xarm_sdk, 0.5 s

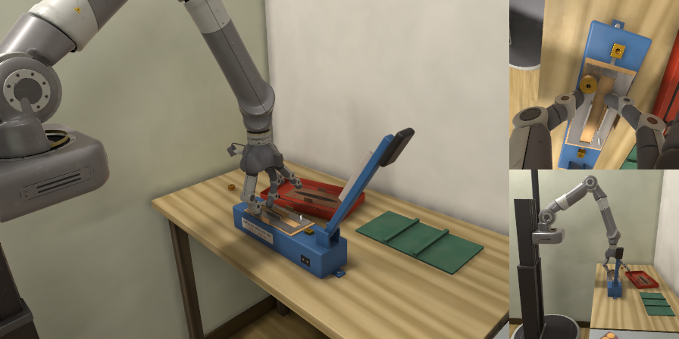R 539 -81 100, 0 1 -100, 99 14 0, 29, tips 0 -27 175, 30 125 157, 0 25 178, -30 125 157. Base. Camera -112 -789 593, 61 69 -38, 72 -68 -8
arm.set_servo_cartesian([538.6, -80.6, 100.3, -180.0, -0.3, 98.1])
arm.set_gripper_position(160)
arm.move_thumb(0.0, -27.1, 175.4)
arm.move_index(30.3, 124.6, 156.8)
arm.move_middle(0.0, 24.9, 178.1)
arm.move_ring(-30.3, 124.9, 156.7)
base.move(0.0, 0.0, 0.0)

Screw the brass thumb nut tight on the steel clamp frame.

arm.set_servo_cartesian([524.4, -30.5, 99.9, -180.0, -0.1, 98.1])
arm.set_gripper_position(151)
arm.move_thumb(0.0, -24.5, 175.9)
arm.move_index(30.3, 124.2, 157.1)
arm.move_middle(0.0, 24.8, 178.3)
arm.move_ring(-30.3, 125.1, 156.2)
